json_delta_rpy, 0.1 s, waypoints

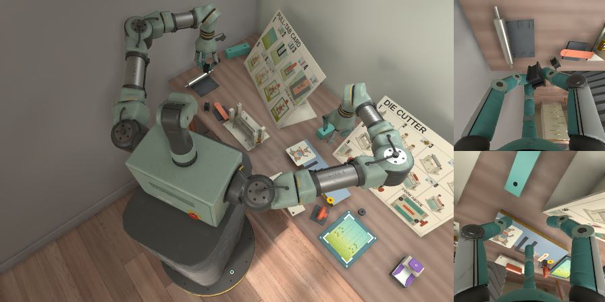R 497 -367 130, 0 0 -100, -51 -86 0, 66, tips 0 -41 146, 36 21 147, -35 20 147. L 564 260 181, -13 11 -98, 4 -99 -12, 15, tips 0 31 149, 7 -4 146, -6 -4 146. Base. Camera -246 -273 1110, 43 23 -87, 45 -89 -1

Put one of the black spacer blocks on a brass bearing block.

{"right": {"position": {"x": 0.6, "y": 0.4, "z": -0.2}, "rotation": {"roll": -0.1, "pitch": -0.1, "yaw": -0.3}, "thumb": {"thumb_x": 0.0, "thumb_y": -0.1, "thumb_z": 0.0}, "index": {"index_x": 0.1, "index_y": 0.0, "index_z": -0.1}, "middle": {"middle_x": -0.1, "middle_y": 0.8, "middle_z": -0.1}}, "left": {"position": {"x": -38.7, "y": -80.4, "z": 14.0}, "rotation": {"roll": -2.1, "pitch": 1.1, "yaw": 16.5}, "grip": 0.01, "thumb": {"thumb_x": 0.0, "thumb_y": -3.8, "thumb_z": -0.8}, "index": {"index_x": -3.3, "index_y": 2.2, "index_z": -1.7}, "middle": {"middle_x": 1.2, "middle_y": 1.3, "middle_z": -1.2}}, "base": {"forward": -0.5, "left": -0.4, "turn_left": 0.0}}
